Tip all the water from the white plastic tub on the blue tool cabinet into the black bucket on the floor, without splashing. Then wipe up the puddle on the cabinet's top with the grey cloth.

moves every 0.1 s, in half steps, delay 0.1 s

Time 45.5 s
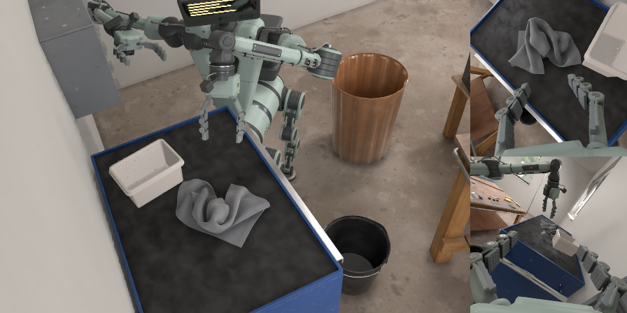C546 R418704560555507417423467446116e347724684 L478710476490589455403500523080e552700529

L501500518e505486509
L501500506
hold
hold
hold
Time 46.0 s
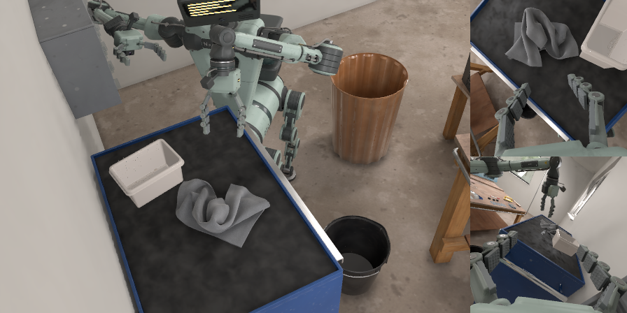C546 R418704560555507417422467446116e347724684 L478710479490591459403500524080e553698531

hold
L500500500
hold
hold
hold
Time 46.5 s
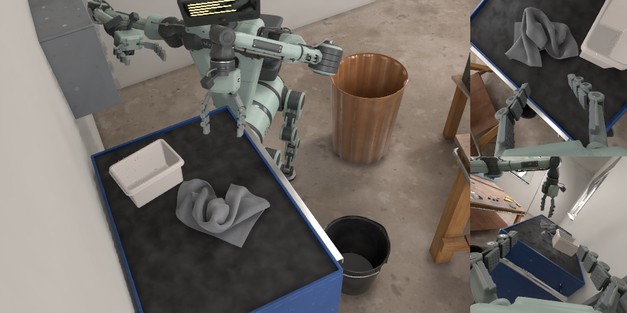C546 R418704560555507417422467446116e347724684 L478710479490591459403500524080e553698531

hold
hold
hold
hold
hold
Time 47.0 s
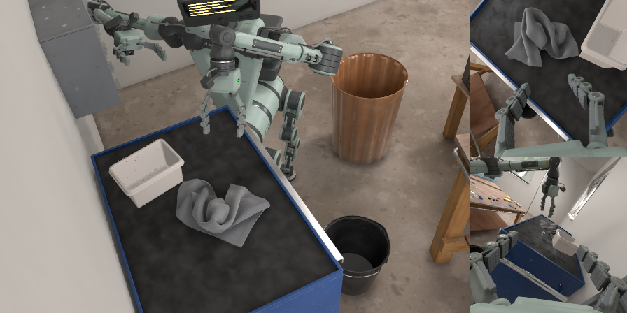C546 R418704560555507417422467446116e347724684 L478710479490591459403500524080e553698531

hold
hold
hold
hold
hold
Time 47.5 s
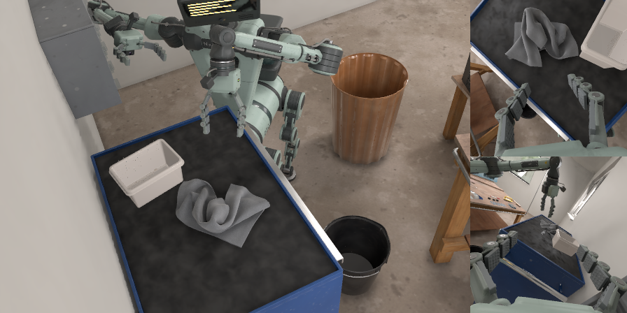C546 R418704560555507417422467446116e347724684 L478710479490591459403500524080e553698531

done
